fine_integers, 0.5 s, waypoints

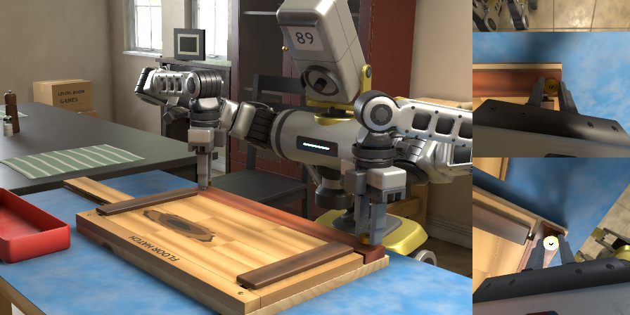R 338 -129 918, 0 0 -100, -82 -57 0, 27. L 367 314 918, 0 0 -100, 30 96 0, 27. Base. Camera 1226 860 1287, -69 -69 -23, -71 70 1
33839,-12873,91792,-27843,14503,-36,2693,36722,31409,91833,-4697,-31036,1,2691,0,0,0

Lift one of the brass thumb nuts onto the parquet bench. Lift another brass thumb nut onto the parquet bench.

33881,-12826,91903,-31397,-12,-42,8,36924,31424,91945,11126,-29344,24,1697,-12,9,4
